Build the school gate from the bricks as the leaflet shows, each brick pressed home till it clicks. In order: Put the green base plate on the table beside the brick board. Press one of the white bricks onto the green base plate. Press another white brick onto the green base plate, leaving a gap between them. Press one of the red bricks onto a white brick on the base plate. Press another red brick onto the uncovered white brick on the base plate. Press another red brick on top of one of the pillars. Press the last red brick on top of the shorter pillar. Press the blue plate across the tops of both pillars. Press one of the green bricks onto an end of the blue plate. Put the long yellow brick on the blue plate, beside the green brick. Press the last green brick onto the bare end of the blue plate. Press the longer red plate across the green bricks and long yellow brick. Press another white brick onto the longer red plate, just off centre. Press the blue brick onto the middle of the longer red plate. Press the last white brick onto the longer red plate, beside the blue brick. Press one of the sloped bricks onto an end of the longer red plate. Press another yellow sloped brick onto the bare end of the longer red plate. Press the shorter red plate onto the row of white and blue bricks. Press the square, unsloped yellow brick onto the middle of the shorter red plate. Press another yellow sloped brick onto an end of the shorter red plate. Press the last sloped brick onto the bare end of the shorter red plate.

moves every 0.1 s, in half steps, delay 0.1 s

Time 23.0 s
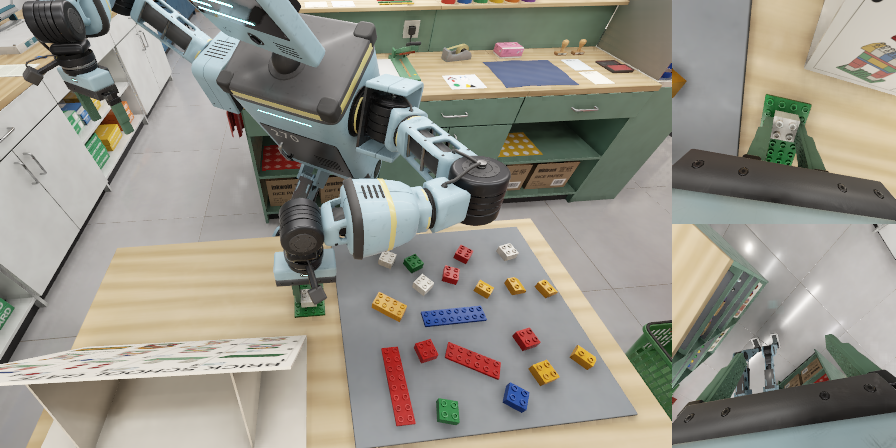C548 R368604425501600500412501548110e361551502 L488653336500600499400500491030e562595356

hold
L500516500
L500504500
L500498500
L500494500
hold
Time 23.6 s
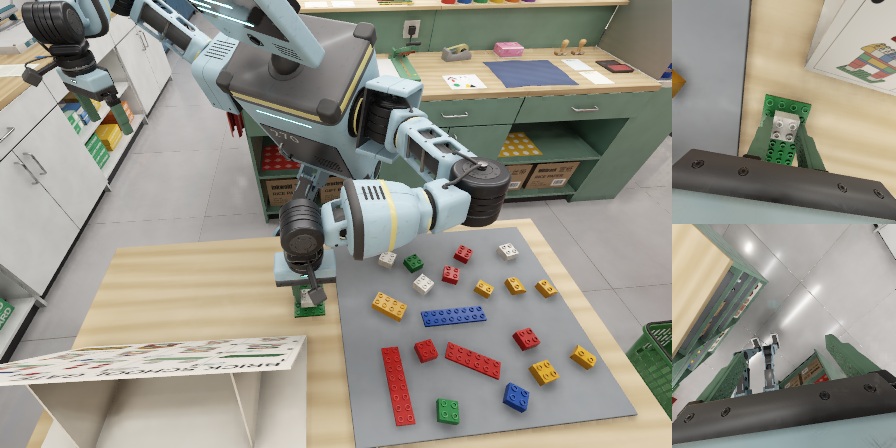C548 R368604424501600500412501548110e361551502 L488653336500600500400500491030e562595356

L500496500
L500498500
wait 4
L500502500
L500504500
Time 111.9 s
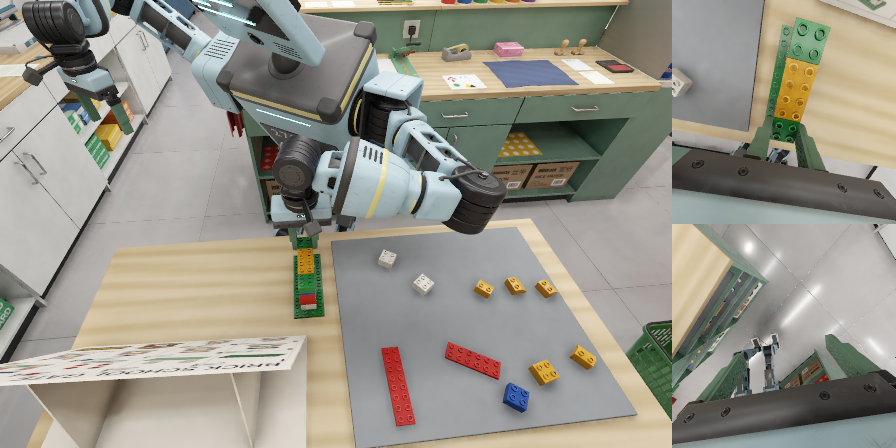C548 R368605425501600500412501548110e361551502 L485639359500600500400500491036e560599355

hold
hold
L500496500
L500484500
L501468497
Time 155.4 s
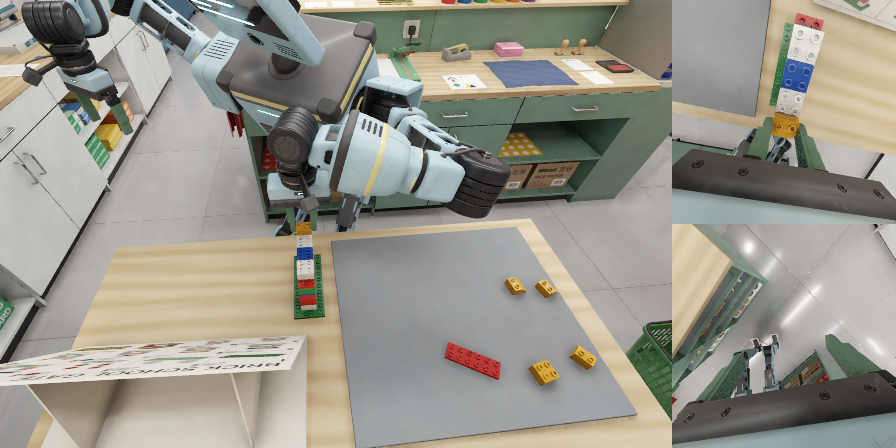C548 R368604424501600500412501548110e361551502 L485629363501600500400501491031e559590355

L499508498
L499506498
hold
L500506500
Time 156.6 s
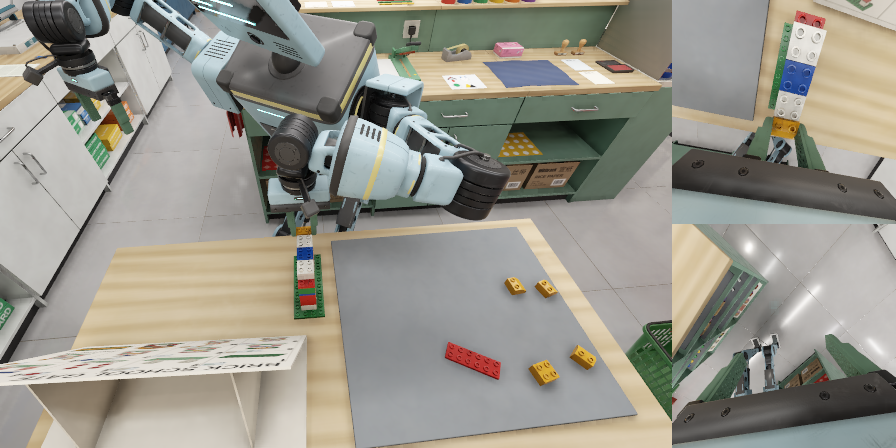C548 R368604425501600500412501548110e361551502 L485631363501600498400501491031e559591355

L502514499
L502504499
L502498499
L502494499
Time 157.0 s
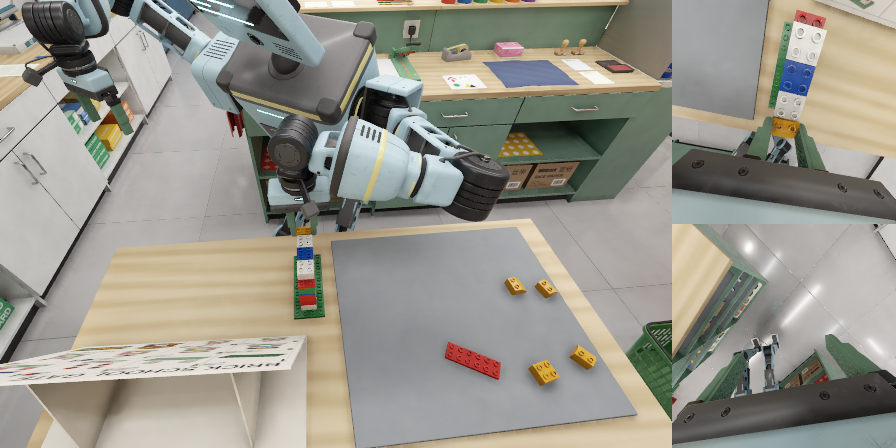C548 R368605424501600500412501548110e361551502 L485631362501600500400501491031e559591355

L500492500
hold
hold
hold
hold
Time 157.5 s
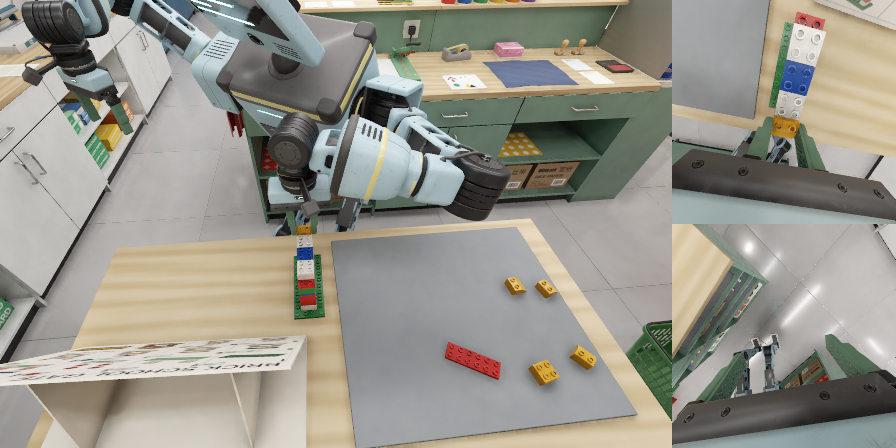C548 R368604425501600500412501548110e361551502 L485630362501600500400501491031e559591355

L501502502
hold
L500504500
L500506500
L500508500
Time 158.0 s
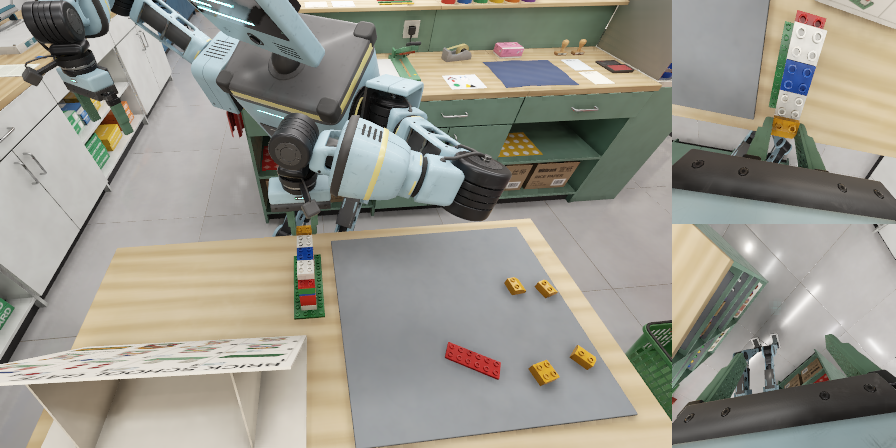C548 R368604425501600500412501548110e361551502 L485631363501600500400501491031e559591355

L500510500
L502516499
L502522499
L500526500e504502500
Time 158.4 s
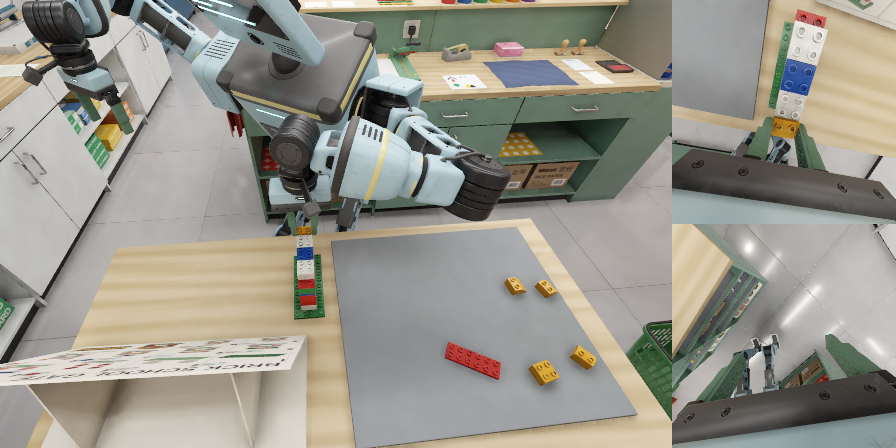C548 R368604425501600500412501548110e361551502 L485631363500600498400500491031e560592355

L500528500e506506500
hold
hold
hold
L502516499
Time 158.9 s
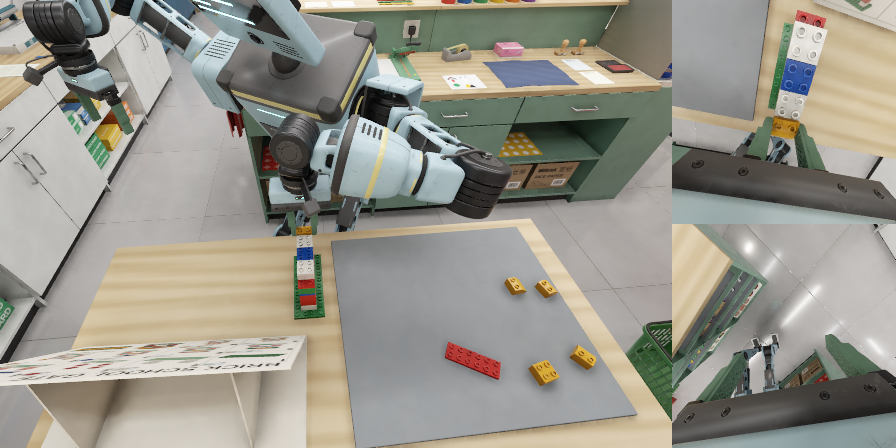C548 R368604425501600500412501548110e361551502 L485631363500600498400500491031e560591356

L502504499
L502498499
L500494500
hold
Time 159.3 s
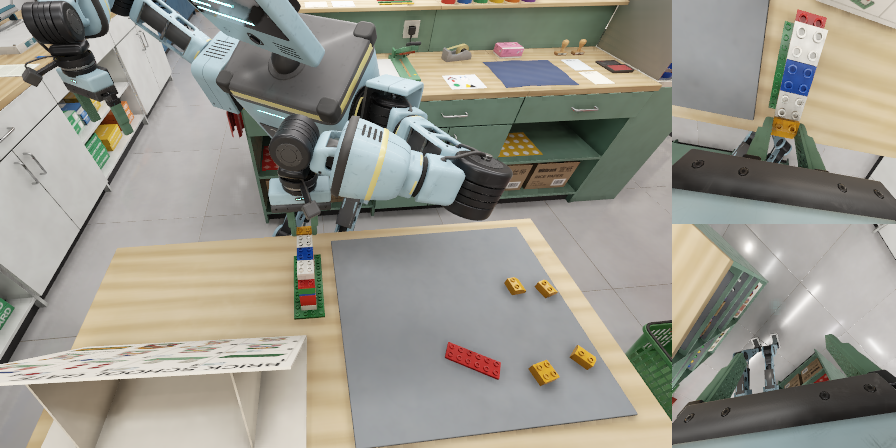C548 R368605424501600500412501548110e361551502 L485631362501600500400501491031e559591355

L500496500
hold
hold
hold
L500502500
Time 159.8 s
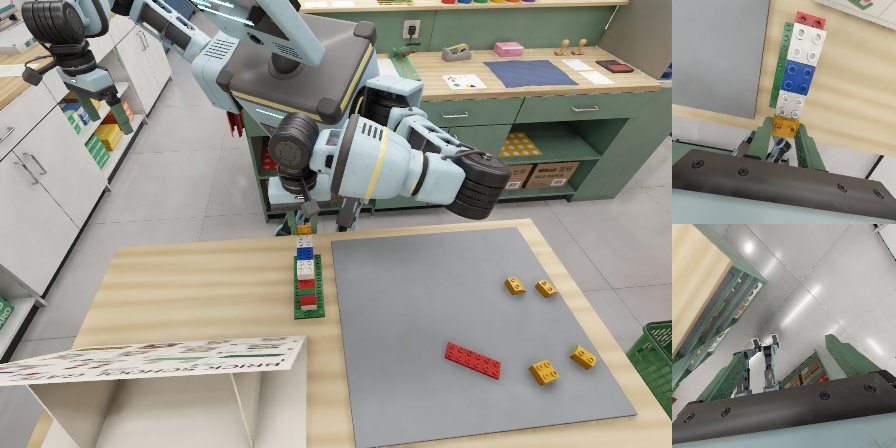C548 R368604425501600500412501548110e361551502 L485630363501600500400501491031e559590356

L500504500
L500504500
L500506500
L500508500
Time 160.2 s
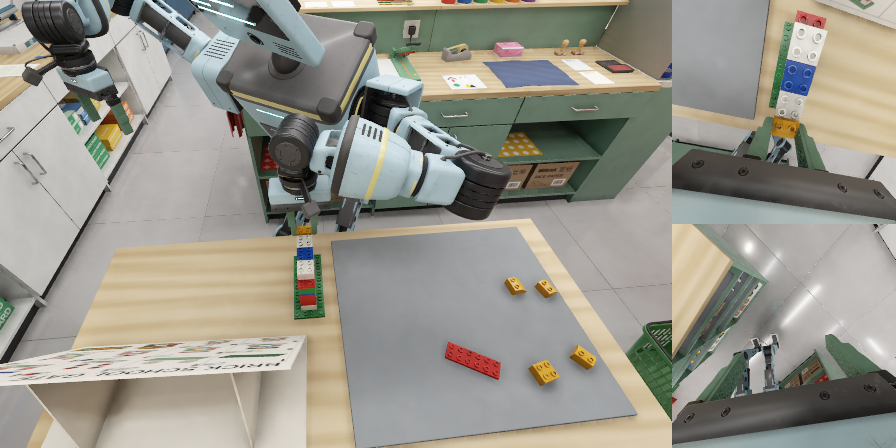C548 R368604425501600500412501548110e361551502 L485631363501600500400501491031e559591355

L500510500
L500514500
L500518500
L500520500
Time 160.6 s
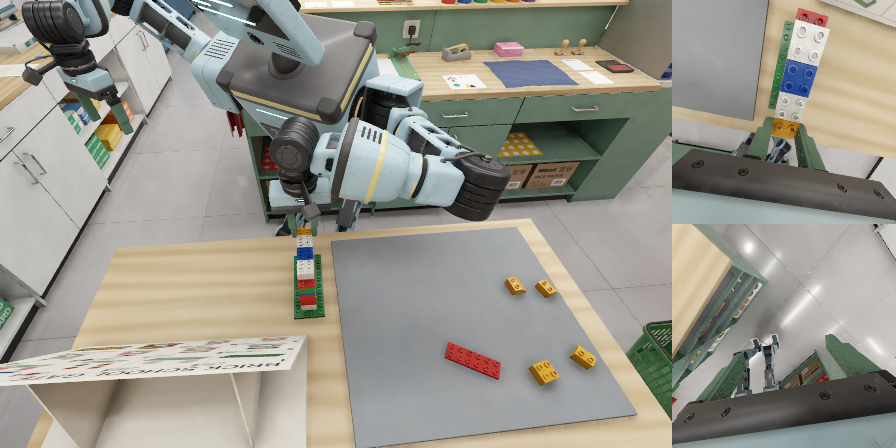C548 R368604425501600500412501548110e361551502 L485632363500600499400500491031e560592355

hold
hold
L500510500
L502502499502500499510
L500500500
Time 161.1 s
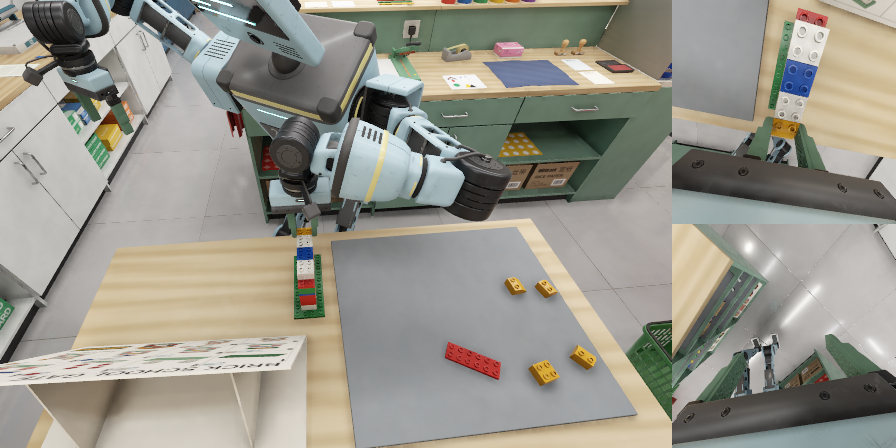C548 R368605425501600500412501548110e361551502 L485632363500600499400500491033e560592355

hold
L500500500
L500498500
L500486500
L502470499500498500500
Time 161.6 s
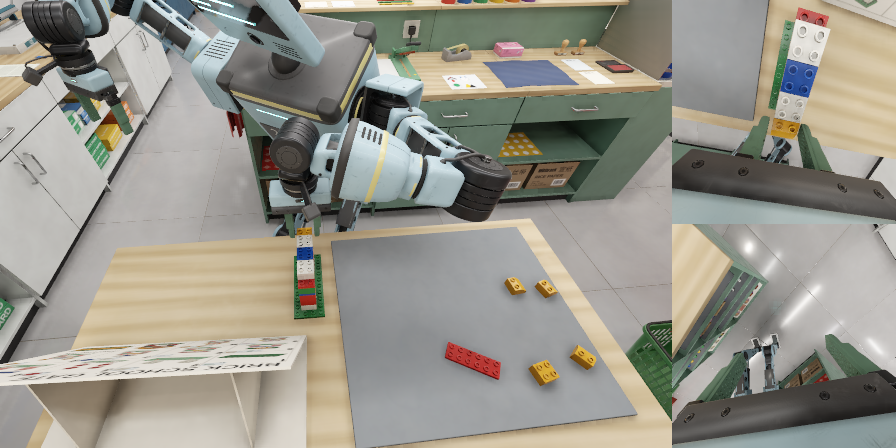C548 R368604425501600500412501548110e361551502 L485632363501600500400501491041e560591355

L516452498500494500500
L535442495500488500500
L563466490500476500500
L585498487500466500500e583510533
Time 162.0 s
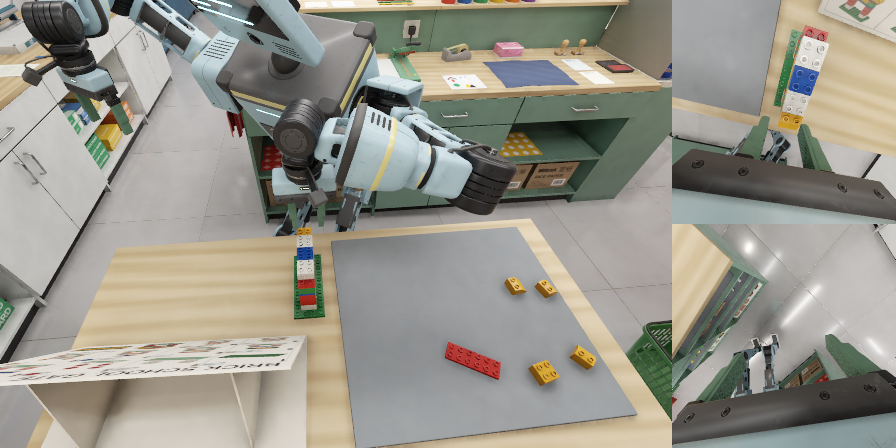C548 R368604425501600500412501548110e361551502 L490622362500600500401500484041e566588358

L595516485500462500500e595518543
L595518483500462500500
L595518483500462500500
L595518485500464500500
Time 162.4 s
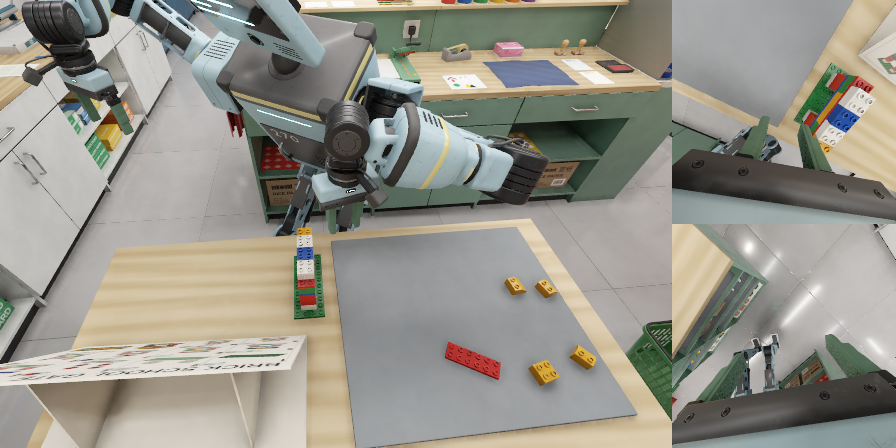C548 R368604425501600500412501548110e361551502 L511625359500600500410500457041e586594369

L597518484500464500500
L597518484502462499500
L597518484502462499500
L595516483499462498500
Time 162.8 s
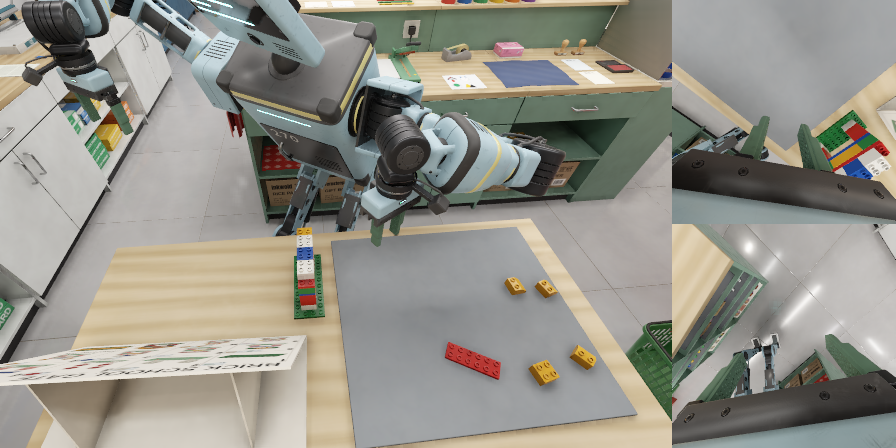C548 R368604425501600500412501548110e361551502 L532629356500600501426500433041e601600384

L595516483499462498500
L595518485500462500500
L595518485500462500500
L595518485500462500500e529520560
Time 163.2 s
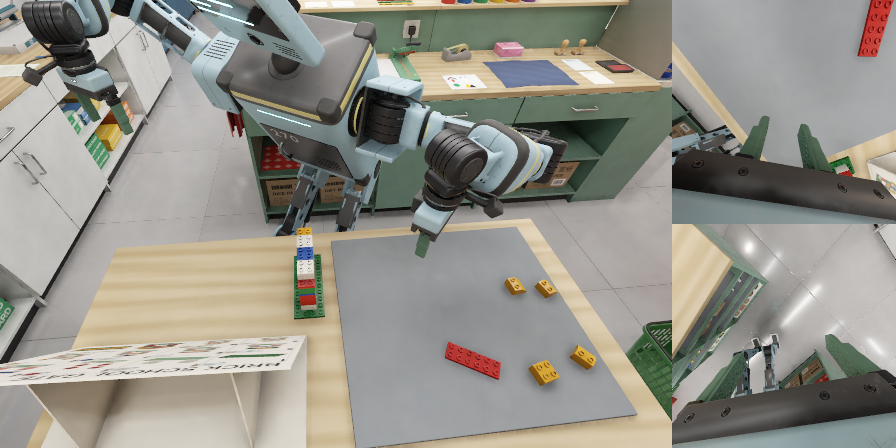C548 R368604425501600500412501548110e361551502 L553632352500600500448500415041e610605399

L595518483500464500500e523510557
Re500496500 L595518483500464500500e521494558
L595518483499462498500e520478559
L595518485499462498500e516470554
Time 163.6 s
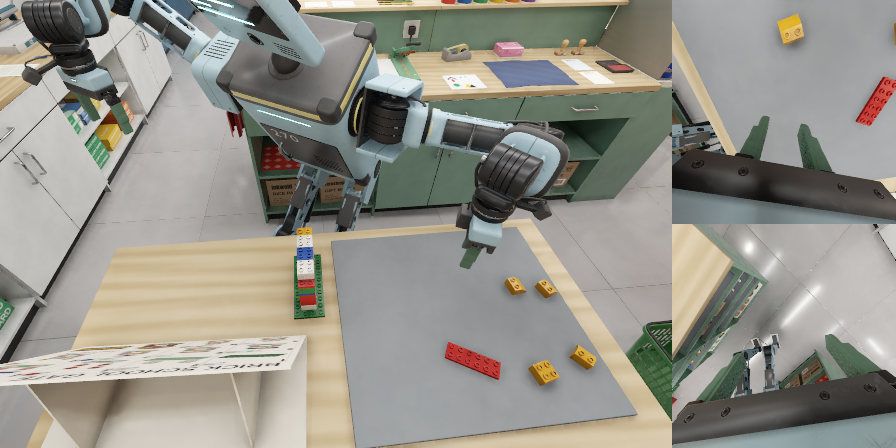C548 R368604425501600500412501548110e361551502 L574636349499600500473500404041e615604411

L593516484500462500500e511460547
L595516483500462500500e506470536
L595518483500462500500e504492520
L593520484498464501500
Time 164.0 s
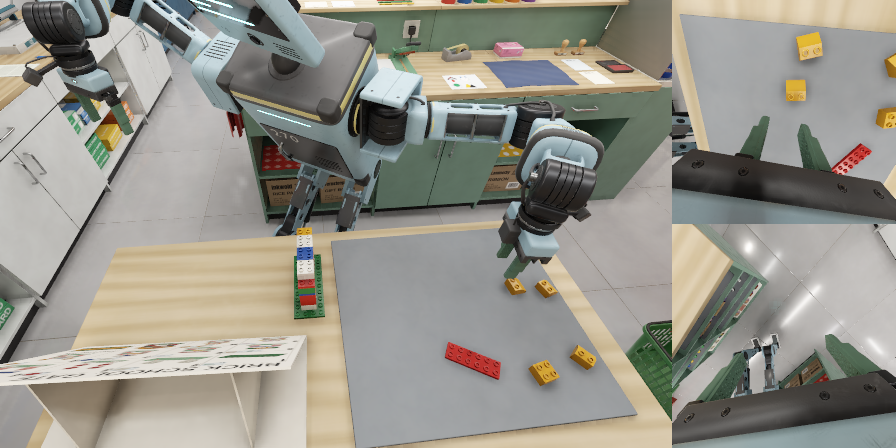C548 R368605425501600500412501548110e361551502 L595640346500600501502501400041e616599419

L588522484499464498500
L579522487499464498500
L556518490500470500500
L536512494500478500500
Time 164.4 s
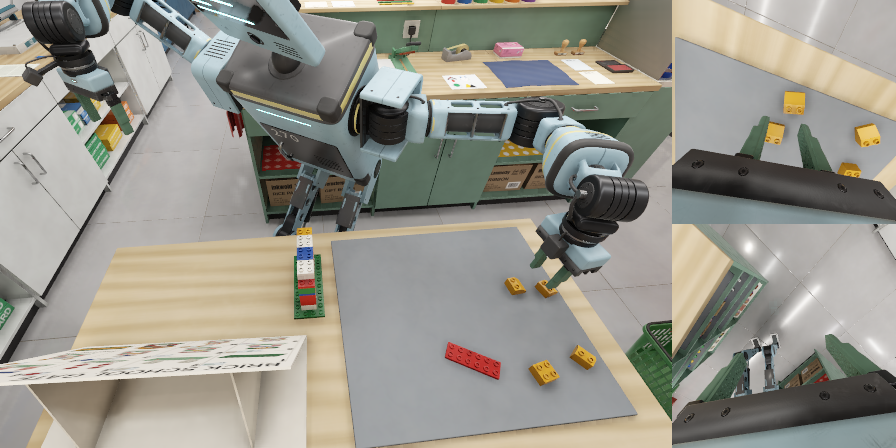C548 R368605425501600500412501548110e361551502 L613644344500600500529500404041e617598420

L516504496499488498500
hold
hold
hold
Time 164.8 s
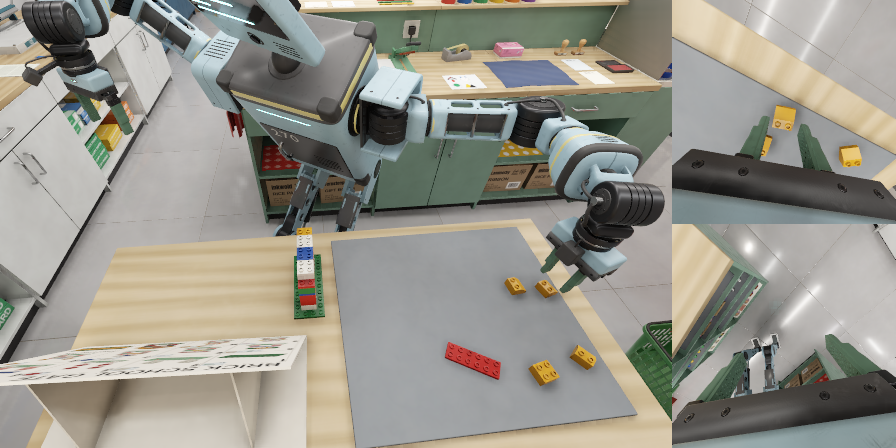C548 R368604425501600500412501548110e361551502 L616645343500600500536500407041e617598420

L497510497500498500500
L494520496500496500500
L495526498e500510496
L497526499
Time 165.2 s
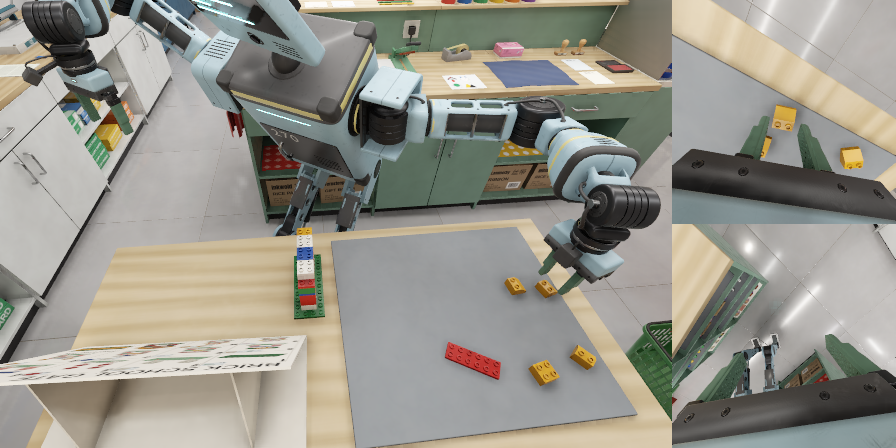C548 R368604425501600500412501548110e361551502 L616648343500600500537500407041e617599419

L500524500
L500522500
L500516500
L500510500
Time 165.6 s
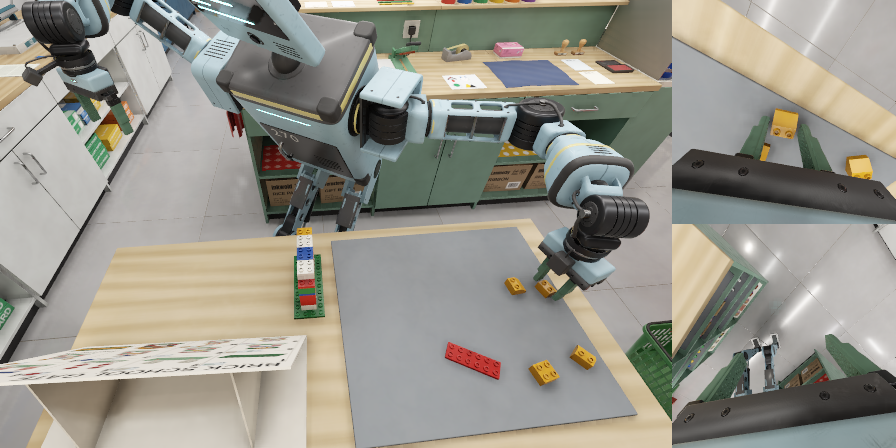C548 R368604425501600500412501548110e361551502 L616653343500600500538500407041e617599419

hold
hold
L500500500500500500460
hold
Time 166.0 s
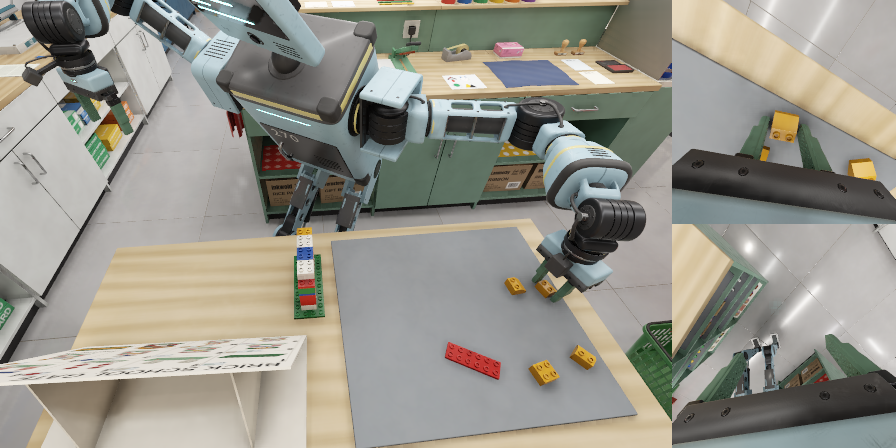C548 R368604425501600500412501548110e361551502 L616654343500600500537500407041e617599420

hold
hold
L500498500
L500486500
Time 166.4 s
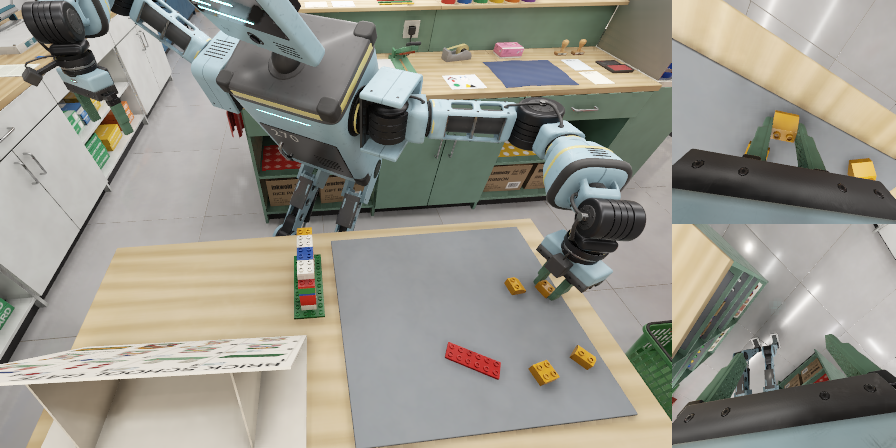C548 R368604425501600500412501548110e361551502 L616654343500600500537500407031e617599419

L498470501
L496444500500506500500
L487426499500512500500e498498490
L460432497500524500500e497504482
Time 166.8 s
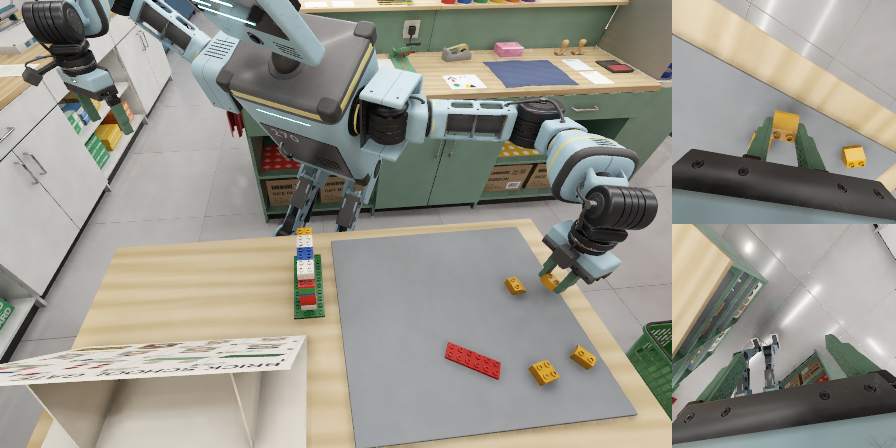C548 R368604425501600500412501548110e361551502 L614643343500600500534500406031e616598419

L431450496500534500500e495490483
L412470495502538499500e493484477
L405482495502538499500
L404486492500538500500
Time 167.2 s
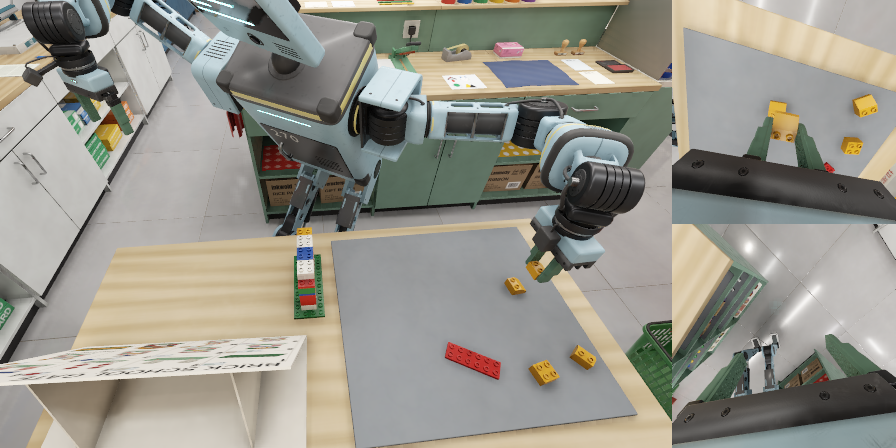C548 R368605425501600500412500548110e361551502 L597635341501600500507500400031e615597414

L404486492501538502500
L405486493501538502500
L405486493500538500500
L405486493500538500500
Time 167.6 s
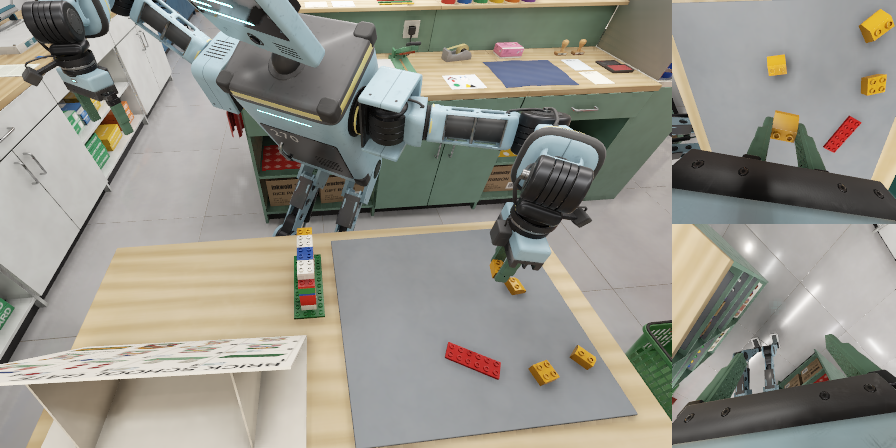C548 R368604425501600500412500548110e361551502 L576632339501600500478500402031e612598403

L404488492500538500500
L404488492500538500500
L404486492500538500500
L405486493501538502500
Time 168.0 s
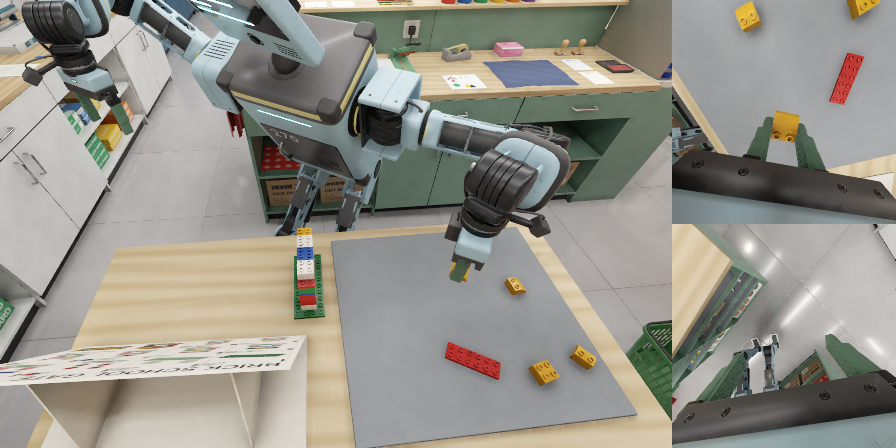C548 R368604425501600500412500548110e361551502 L555629337501600500451501413031e604602388

Re499500498 L405486493501538502500e449508432
L404486492500538500500
L404484492498538501500
L405488493500538500500
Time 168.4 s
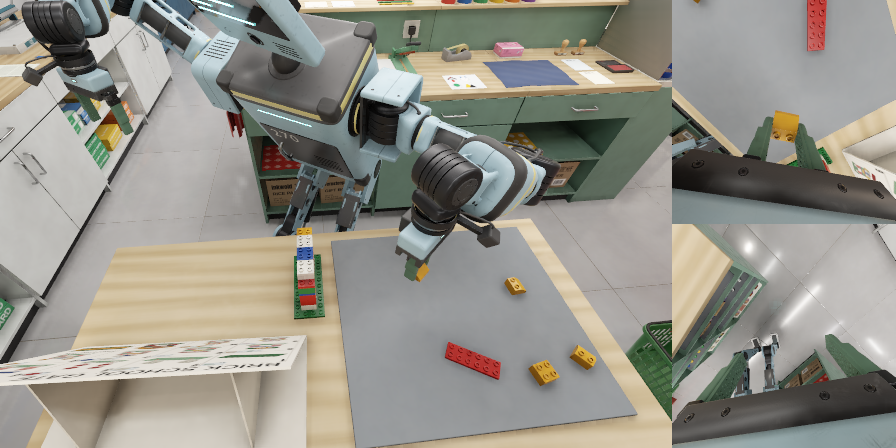C548 R368604425501600500412500548110e361551502 L534626335500600500428500430031e592603373

L405486493500538500500e432492445
L404486492500538500500e428480450
L402486492498538501500e428474456
L403490494498538501500e431466463
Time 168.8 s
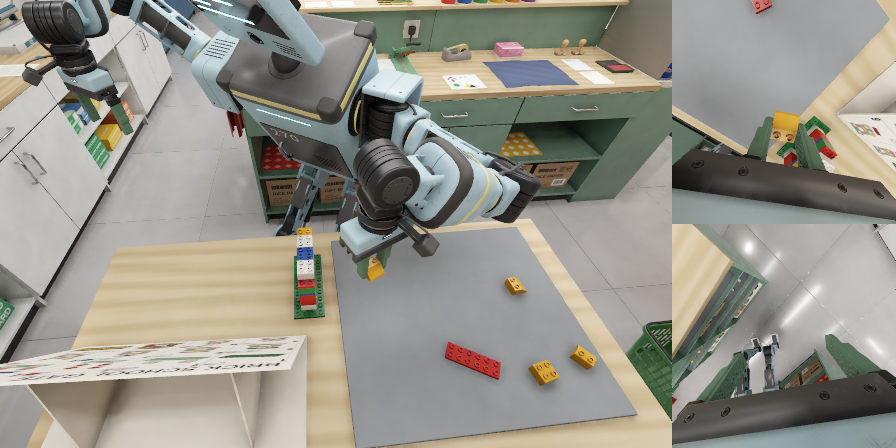C548 R368605425501600500412500548110e361551502 L512623333501600500411501454031e576600361

Re502496499 L405492493500538500500e433454473
L411502493500538500500e435454479
L420508494498536501500e441468483
L441506494499530503500e459482489
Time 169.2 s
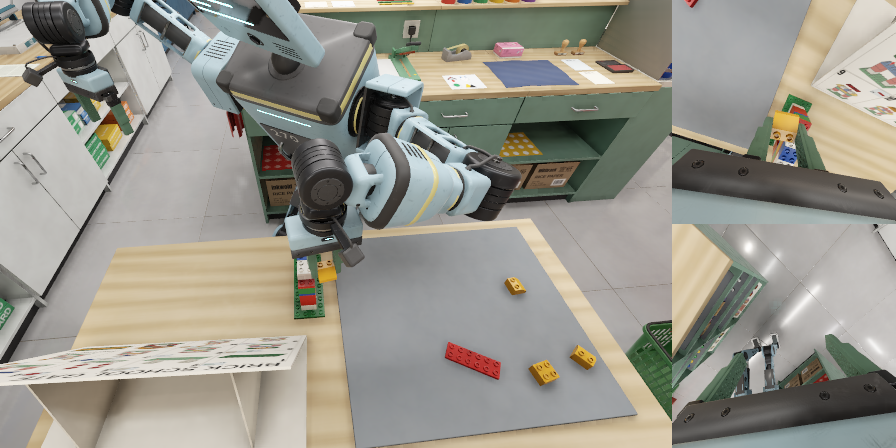C548 R368605425501600500412500548110e361551502 L493623331501600500402501481031e561591356

L464506497501522502500e471492492
L484506498e488502496
L496502500500504500500e497502499
hold
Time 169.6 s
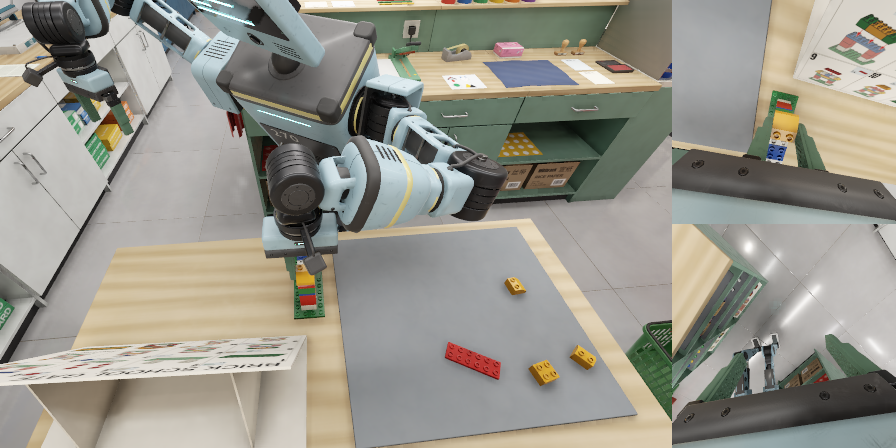C548 R368604424501600500412501548110e361550502 L488624331500600500400500491031e557590355

hold
hold
hold
L500512500
L498526501
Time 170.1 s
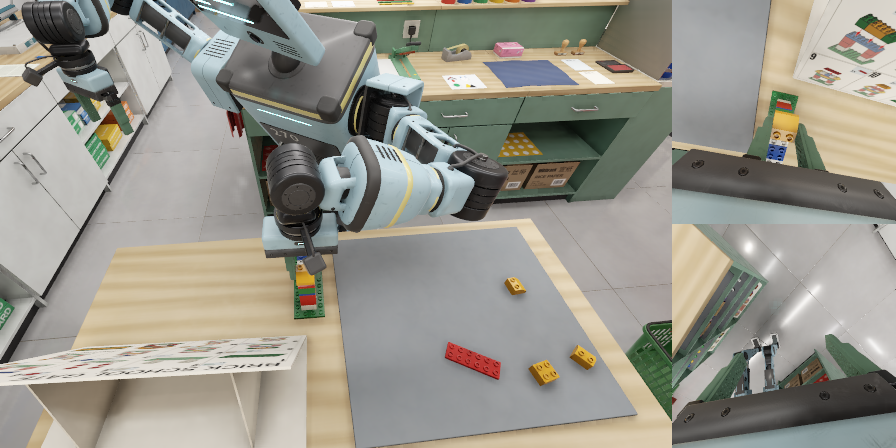C548 R368605425501600500412501548110e361550502 L488624331500600500400500491031e558591355

L499530503
L499526503
L501518502
L501510502
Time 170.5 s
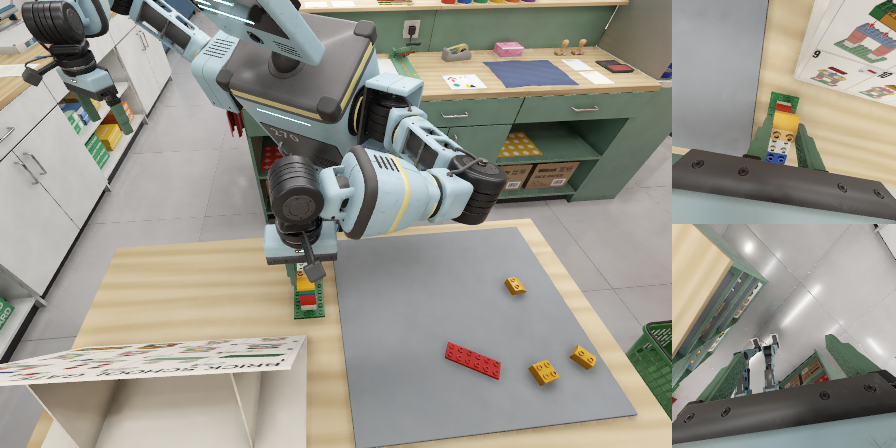C548 R368604425501600500412501548110e361550502 L488630331500600500400500491031e558593355

L499506503
L498506501
L500506500
L500506500
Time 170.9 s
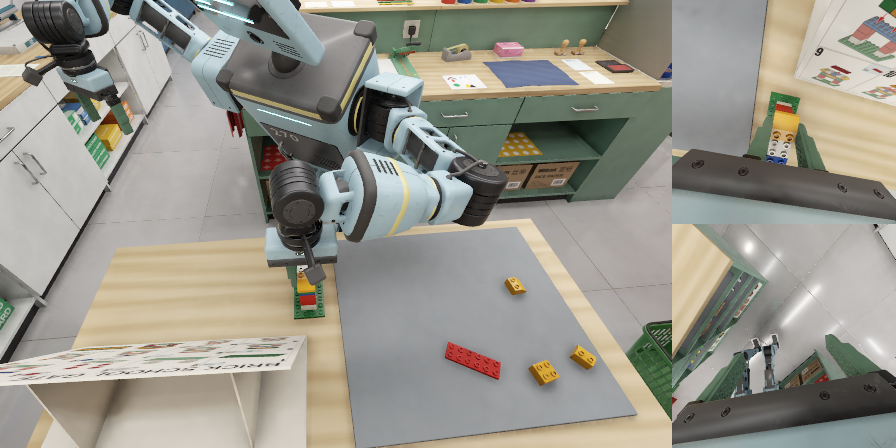C548 R368604425501600500412501548110e361550502 L488632331500600500400500491031e559594355

L500510500
L500516500
L500518500
L500520500
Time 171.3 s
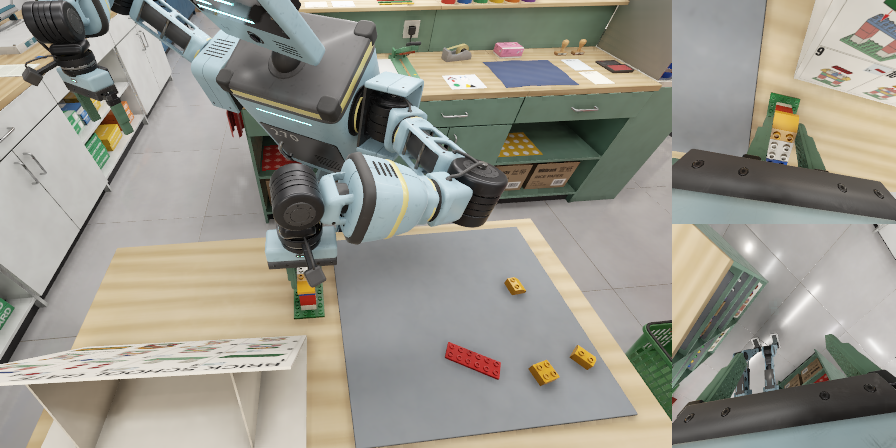C548 R368604425501600500412501548110e361550502 L488633331500600500400500491031e559594355

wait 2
L500512500
L500502500500498500510
hold
L500500500
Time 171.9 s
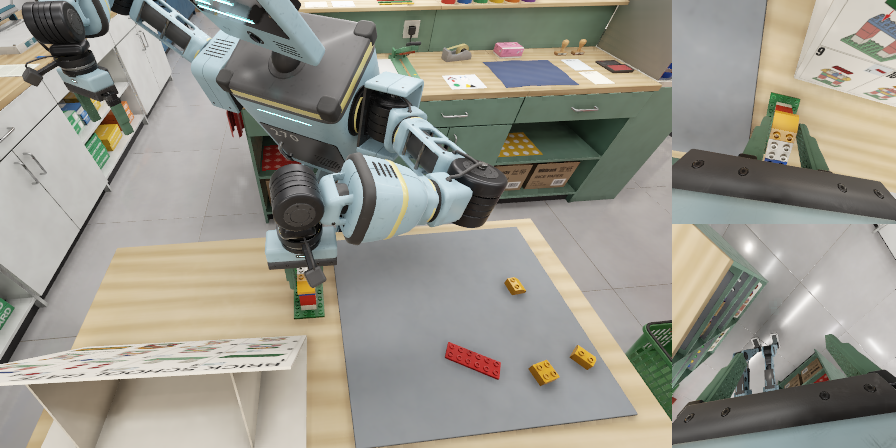C548 R368605424501600500412501548110e361550502 L488633331500600500400500491041e559595355

hold
L500496500
L500484500
L504470498
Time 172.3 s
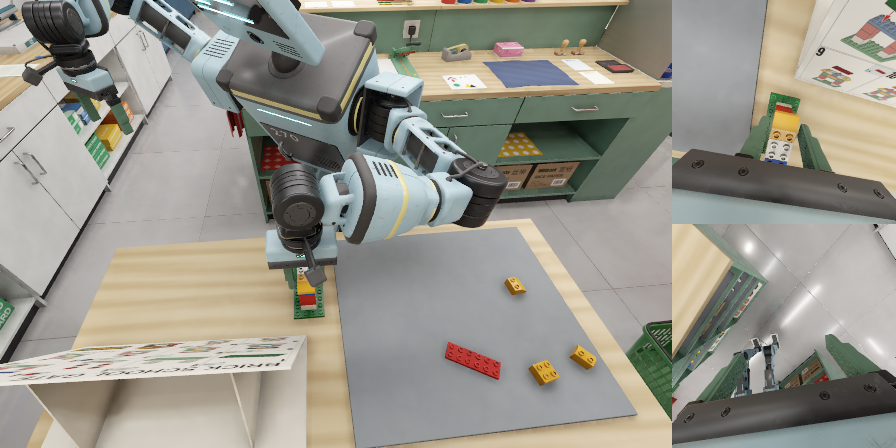C548 R368604425501600500412501548110e361550502 L488632331500600500400500490041e559594355

L517450495500496500500
L538444487500488500500e520462513
L564468476500476500500e548472522
L587500469500468500500e564502524
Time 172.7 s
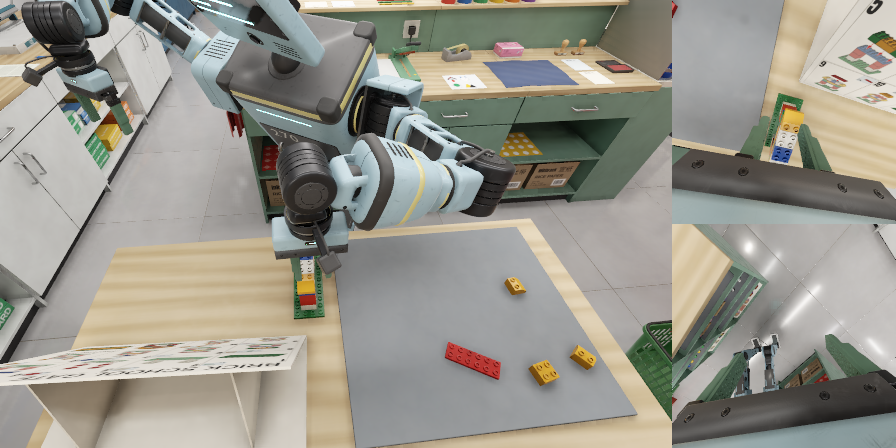C548 R368605425501600500412501548110e361551502 L496622329500600500402500481041e564589357

L596522465500466500500e566516525
L596530465500464500500
L594530466500464500500
L592532467500464500500
